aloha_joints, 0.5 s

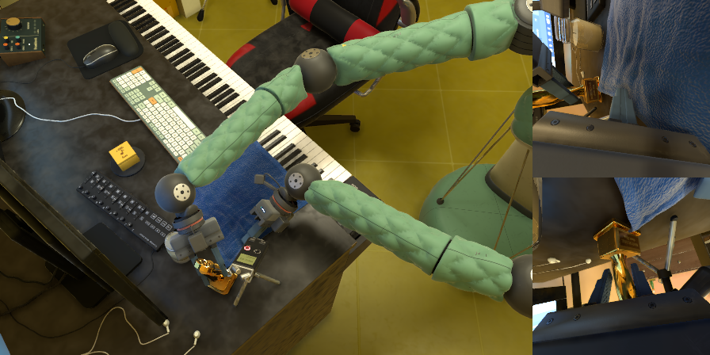R joints 74 40 -64 57 119 -73 -68, 1032 -334 73, 18 77 -61, -97 24 1, 34. L joints 83 -8 -97 69 -150 71 -4, 912 -372 16, 82 -9 -57, -57 7 -82, 0. Torso joints 499. Camera 1074 -8 993, -28 -42 -87, -76 64 -7
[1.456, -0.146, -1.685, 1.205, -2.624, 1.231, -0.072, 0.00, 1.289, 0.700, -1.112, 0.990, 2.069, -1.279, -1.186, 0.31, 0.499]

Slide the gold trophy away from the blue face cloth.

[1.449, -0.148, -1.685, 1.196, -2.610, 1.229, -0.081, 0.00, 1.291, 0.684, -1.111, 0.962, 2.059, -1.275, -1.204, 0.00, 0.498]
